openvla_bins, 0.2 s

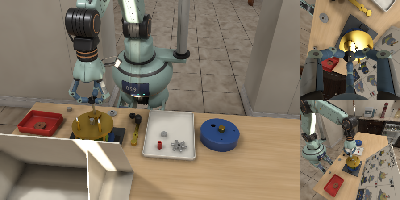R -180 1 877, -2 82 57, -11 56 -82, 27, tips 0 -23 133, 17 10 133, -18 10 133. Base. Camera 661, 0 -82 -57

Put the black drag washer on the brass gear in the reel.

128 144 139 128 128 128 22 128 128 128 128 128 128 128 128 128 128 128 128
